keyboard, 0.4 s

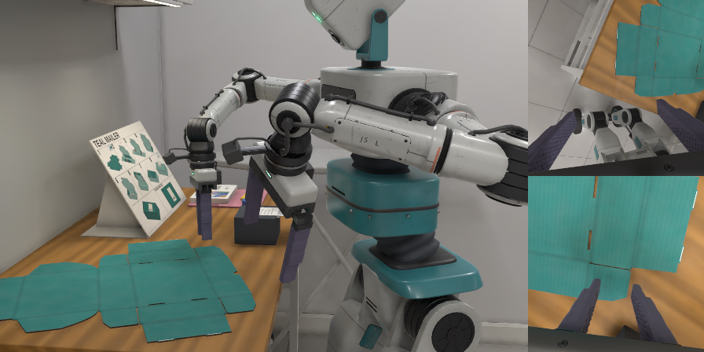R -151 472 1491, 2 100 -8, -27 8 96, 50. L 7 324 958, -14 89 43, -42 -45 79, 128. Base. Camera 519, 0 21 98, 100 0 0

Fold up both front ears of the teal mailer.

L> a35 f23 w90 k3 e6 l3
